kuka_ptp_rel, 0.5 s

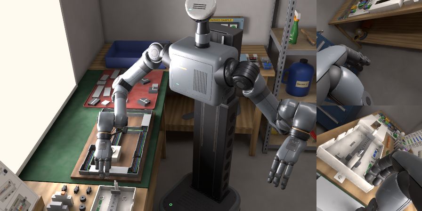R joints 18 45 -37 112 35 -49 15, 570 -123 865, 14 9 -99, 80 57 16, 53, tips 17 12 124, 27 81 125, 6 81 125, -13 40 66. L joints -25 29 55 140 65 -99 -10, 294 504 1025, 0 0 -100, -100 0 0, 96, tips 17 13 122, 29 -106 123, 6 -107 125, -18 -107 121. Torso joints 674. Base. Camera 1174 722 1839, -63 -56 -54, -64 76 -4

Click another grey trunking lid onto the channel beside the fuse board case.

R: PTP_REL {A1 0.11, A2 -0.01, A3 -0.03, A4 -0.27, A5 0.19, A6 0.14, A7 -0.15}
R: GRIP(52.4)
R: SET_thumb({thumb_x -0.9, thumb_y -0.1, thumb_z -0.2})
L: PTP_REL {A1 0.10, A2 0.17, A3 -0.01, A4 0.03, A5 0.03, A6 -0.12, A7 0.19}
SET_torso({t1 -0.9})
